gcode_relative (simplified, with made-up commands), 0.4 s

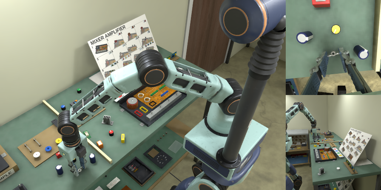R 367 498 879, 0 0 -100, 15 -99 0, 32. Base. Camera -274 790 1904, 51 -53 -68, -72 -70 1

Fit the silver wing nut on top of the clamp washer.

G91 G1 X11.5 Y-39.5 Z51.2 A-0.1 B0.1 C0.9 S0.0
